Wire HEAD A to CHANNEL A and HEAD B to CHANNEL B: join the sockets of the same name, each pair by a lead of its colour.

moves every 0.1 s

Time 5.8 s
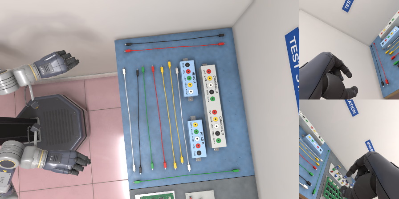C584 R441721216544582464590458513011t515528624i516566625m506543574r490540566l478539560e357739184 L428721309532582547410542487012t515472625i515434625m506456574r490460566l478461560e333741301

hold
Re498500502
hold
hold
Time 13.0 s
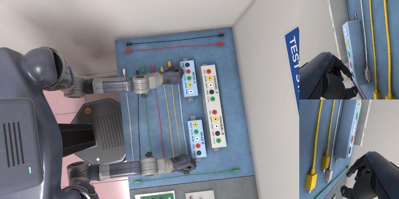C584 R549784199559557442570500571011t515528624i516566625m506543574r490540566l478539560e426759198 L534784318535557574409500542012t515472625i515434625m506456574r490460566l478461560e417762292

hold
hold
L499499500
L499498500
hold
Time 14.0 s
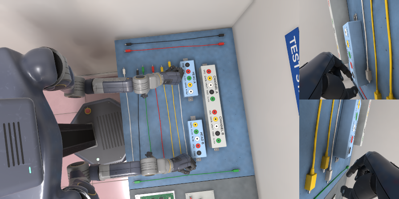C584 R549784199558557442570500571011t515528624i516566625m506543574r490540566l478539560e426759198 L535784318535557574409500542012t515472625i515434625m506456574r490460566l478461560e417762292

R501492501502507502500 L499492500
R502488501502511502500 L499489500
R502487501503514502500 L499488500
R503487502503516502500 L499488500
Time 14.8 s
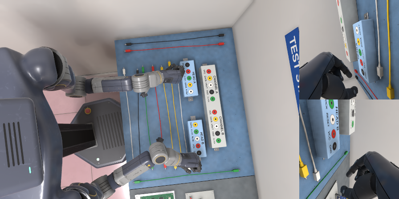C584 R551775200528565430593500537011t515528624i516566625m506543574r490540566l478539560e453761181 L534775318535557574409500543012t515472625i515434625m506456574r490460566l478461560e419762292

R504501504504516502500 L499503500
R503507502504517501500 L499509500
R502509501504517501500 L499511500
R502510501504516501500 L499511500
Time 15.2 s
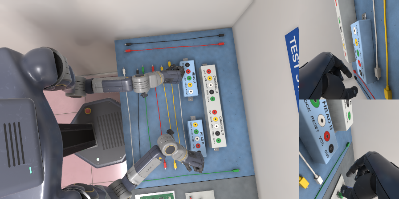C584 R552777201509570429599500512011t515528624i516566625m506543574r490540566l478539560e470758179 L535778318535557574409500542012t515472625i515434625m506456574r490460566l478461560e418762292

R501511500504516500500 L498511500
R501511499504515500500 L499511500
R501510500504513500500 L499511500
R500508500502509500500 L499508500500501500500
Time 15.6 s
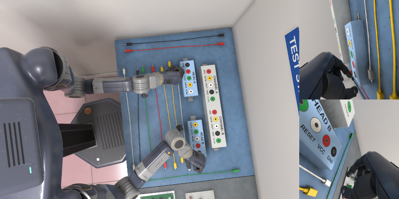C584 R553783201493574433599500489011t515528624i516566625m506543574r490540566l478539560e477755182 L535783318535557574409500542012t515472625i515434625m506456574r490460566l478461560e417762292

L499503500
L499500500
hold
hold
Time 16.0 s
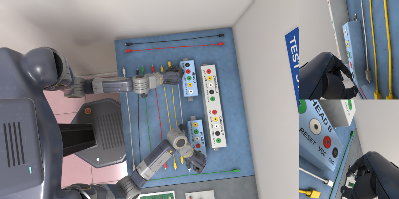C584 R553784201490574434599500486011t515528624i516566625m506543574r490540566l478539560e478755182 L535784318535557574410500543012t515472625i515434625m506456574r490460566l478461560e417762292

R497491500499495500500 L502492499500501500500
R495483500498490500500 L505484498500502500500
R493480499497487500500 L507481497500502500500
R492480499495485499500 L507483497500502500500
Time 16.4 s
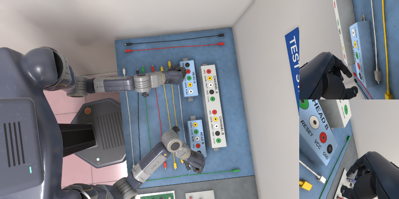C584 R551777201501572430600500502011t515528624i516566625m506543574r490540566l478539560e474757180 L537778317537558573411500545012t515472625i515434625m506456574r490460566l478461560e420762293

R491481499495484499500 L506482499500503500500
R491483499495483500500e477506493 L504483502500503499500
R491489499495483499500 L497488506500502499500
R492497499496484499500 L491495508500502500500
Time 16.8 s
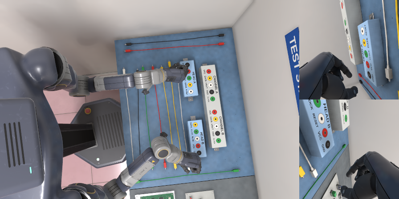C584 R548771200521566428596500528011t515528624i516566625m506543574r490540566l478539560e462760178 L538772318540557571413500549012t515472625i515434625m506456574r490460566l478461560e422762293

R495507499496484498500 L489505507500503500500
R498516499496483498500 L490513504
R498520499496483498500 L492518501500502500500
R499520498496484497500 L495518499500503500500
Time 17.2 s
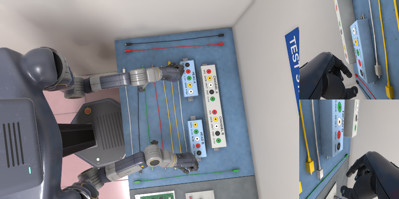C584 R548777200540562432586500551011t515528624i516566625m506543574r490540566l478539560e438762191 L535778320543557570415500552012t515472625i515434625m506456574r490460566l478461560e417762291

R499520498496486497500 L497518497500503500500
R498519498497488497500 L498517496500502500500
R498511498 L499510497
R499503499500498499500 L499503498
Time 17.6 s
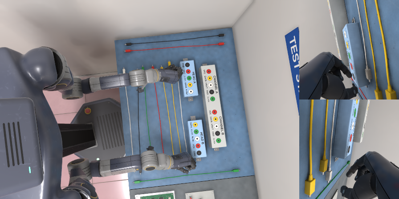C584 R548784199551558436578500562011t515528624i516566625m506543574r490540566l478539560e427759201 L534784319545557569416500554012t515472625i515434625m506456574r490460566l478461560e414762290

hold
hold
R499506500 L500508500
R500512500500501500500 L500518500
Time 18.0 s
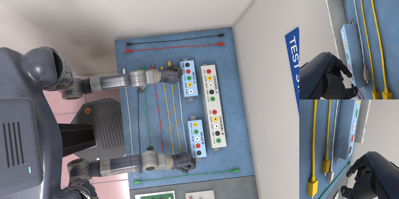C584 R548786199551558436578499562011t515528624i516566625m506543574r490540566l478539560e427759201 L534787318545557569416500554012t515472625i515434625m506456574r490460566l478461560e414762290

R500514499 L500521500
R500513499500501500500 L499519500500501500500
R499514499e500499506 L499515499
R499513500499501500500 L499510499500499501500
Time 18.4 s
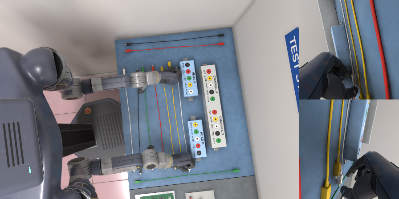C584 R548792199550558435579500561011t515528624i515565625m506543574r490540566l478539560e427758203 L535793318545557569416501555012t515472625i515435625m506456574r490460566l478461560e414762290

R499511500 L496507497500493502500
R499511501500502500500i500501501 L495507496500486502500
R498507501500508500500 L495506495499482501500
R494503502500515501500 L498499496500482499500
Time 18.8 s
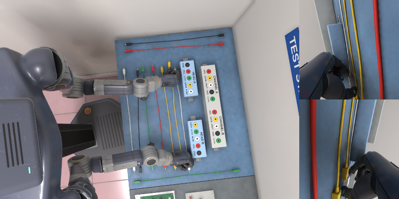C584 R547795200544557431584500554011t515528624i515566626m506543574r490540566l478539560e427758205 L532795317529558576407500536013t514472624i515433625m506456574r490460566l478461560e416762291

R493500503500518501500 L497499495500482500500
R493500503500519500500e513502507 L497498495500481500500i500502500
R493500502500519500500 L497498495500481500500
R494500502500518500500i500498499 L498499496500482500500i500501500
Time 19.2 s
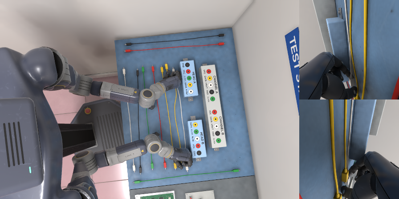C584 R544795201523557422596500529012t515528624i515568626m506543574r490540566l478539560e432759209 L531795316507558581400500509012t515472624i515434626m506456574r490460566l478461560e424762294

R494500502500518500500t500499501i500497499 L499499496500482500500
R495500502500518500500 L499499496500483500500
R498499502500511500500t501499501 L499499498500489500500
R499499501500504500500i500498500 L499499499500496500500
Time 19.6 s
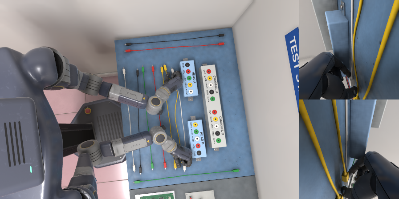C584 R543795202507557418600500508012t514527625i515565625m506543574r490540566l478539560e438756220 L530795315491558581401500488012t515472624i515434625m506456574r490460566l478461560e435761295

Rt501500500i500499500 L498499499
Ri500501500
Ri500501500
hold
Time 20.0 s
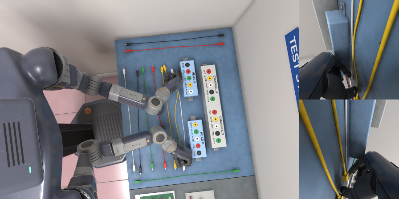C584 R542795202507557418600500508011t515528625i515565625m506543574r490540566l478539560e438755220 L530795315491558581401500488012t515472624i515434625m506456574r490460566l478461560e435761295

Rt501500499
R500500499 L500500500
hold
R499500499
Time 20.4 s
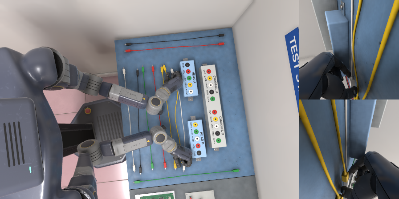C584 R542795201507557418600500508011t515528624i515566625m506543574r490540566l478539560e438755220 L530795315490558581401500488012t515472624i515434625m506456574r490460566l478461560e435761295

hold
Ri500499500
Rt501504500i501495499m500500499r500500499l501500499 Lt500495500i500505500
R499501499t501505499i501494498m500500497r500500497l501500497 L499500499
Lt500495500i500505500
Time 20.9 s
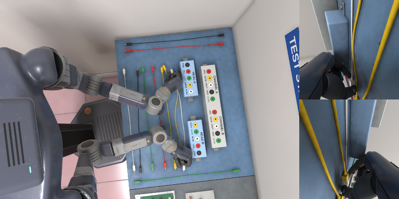C584 R542795201507557418600500508007t515531624i516563624m506543572r490540564l479539558e438755220 L530795315491558581401500488006t515468625i515438626m506456574r490460566l478461560e435761295

Rt501505499i501495499m500500497r500500497 Lt500495500i501506500
Rt501505499i501495499m500500497r500500497l501500497 Lt500495500i501506500
R499500500t501505499i501494499m500500497 Lt500495500i501506500
Rt501505499i501493498m500500497r500500497 Li501505499
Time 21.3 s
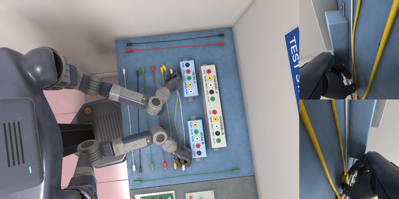C584 R543795201507557418600500508002t516535623i516560624m506544569r490540561l479539555e438755220 L530795314491558581401500489002t515465625i516441627m506456574r490460566l478461560e435761295

Rt501505499i501493498m500500497r500500497l500500498 Lt501491497i502511497m500500498r500500499l501500499
Rm500500497l500500498 Lt501487496i502515495m500500497r500500497l501500497
Rt501506498i501493498m500500497r500501497l500501498 L499501500t501491497i502511497
Rm500500497 Li501509497m500500497r500500497
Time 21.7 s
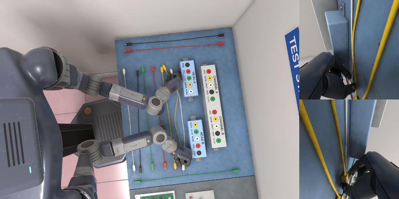C584 R542795201507557418600500508001t516536623i516559624m506544565r490540558l479540553e438755220 L530795314491557581401500488000t515465625i516442626m506456571r490460563l479461557e435761295

R499501500l500501499 L499500500m500500497r500500497l500500498
Rm500501498r500501499l500501499 Lt501490497i502511496m500500497l500500498
Lt501489497i502512496m500500497r500500497l501499498
Rr500501499l500501499 Lt501490497i502511497m500500497l501499498
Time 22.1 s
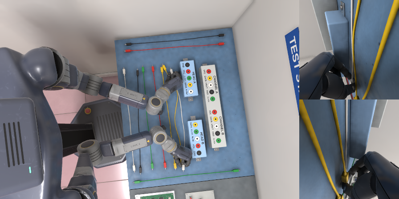C584 R542795201507557418600500508001t515536622i516559624m506545563r490541557l478541551e438755220 L530795314491558581401500489000t515465625i516442626m506456567r490460560l479460554e435761295

Rr499501499 Lt501489497i502512496m500500497r500499498l500499498
Lt501488497i502513496m500500497r500499498l500500498
R499498499501499500500t501508498i502491497r499502499 Lt502484495i503517494m500500497r500499498l500499498
R499493499503499500500 Lt502483494i503518493r500499498
R499488499504498500500t501506498i501493498 Lm500499498
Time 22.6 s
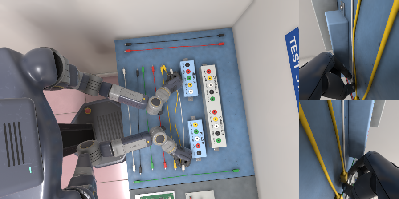C584 R542794201507559419600500509001t515536623i517558624m506545563r490543556l478542551e437756220 L530795314491558581401500488000t515464625i516443626m506456564r490459558l479459552e435761295

R499486499507497499500t500502500i499497500 Lt502483494r499499499l500499499
R498486498509497499500t500501500i499498500r500500501 L499497500499500500500r499499499
R498486498509496499500m500500501l500500501 L499492500498501500500
R499487498509496499500t501504499i501496499m500500502 L500483498495502499500t501487496i502513496r500499499
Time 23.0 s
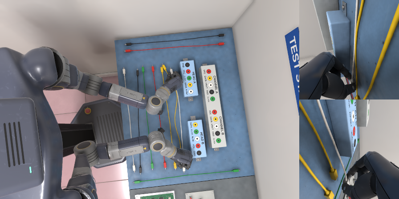C584 R542789201512568428599497514002t515535623i516559625m506545563r490543556l478542551e434755219 L530794315491559580401500489001t515464625i516443626m506455563r490458556l478458551e434761295

R499487498509496499500r500499501 L501474494491503499500t501491497i502509497
R498487497509497499500l501499501 L503468489487504499500m500501501r500500501
R499487497509496499500t500504499 L505466484485505499500l500501501
R499487497509496499500 L507466479484506499500m500501502
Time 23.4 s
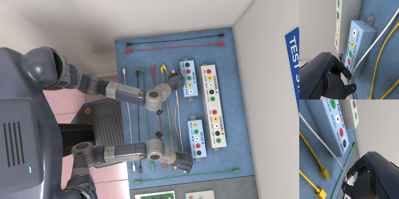C584 R542784201517577439598493519002t516535623i516559625m506545565r490542557l478541552e432756218 L532782310496573569400500495001t514465625i517443626m506455564r490458557l478458551e435761295

R499487497509496500500 L509469474483506499500
R499487497509496500500 L510472472483505500500
R499487497509496500500 L510475471483505501500
R498487496509496500500 L511477469483506501500
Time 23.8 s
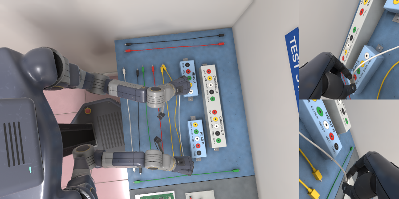C584 R543778200521585451597490524001t515535623i516559625m506545565r490542558l478541552e433757215 L537770297502588547400500504001t514465625i517443626m506456565r490458557l478459552e444759296

R499487496509495500500 L511480468483506501500
R499487496509495500500 L512482467483505501500
R499487496509496500500 L513485466483505501500
R499488496509495501500 L512487466483506502500
